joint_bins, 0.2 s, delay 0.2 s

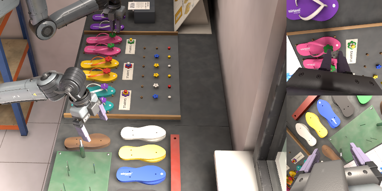R joints 18 -6 -16 97 0 -101 17, 544 -89 1005, 23 8 -97, 1 -100 -8, 94. L joints -2 -4 65 107 2 -103 -145, 193 578 891, 0 0 -100, 98 20 0, 20. Torso joints 548. Base. Camera 1195 -847 2080, -37 62 -69, 87 50 -1

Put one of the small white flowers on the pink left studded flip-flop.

128 128 128 128 128 128 128 255 128 126 129 129 127 128 126 45 128 128 128 128
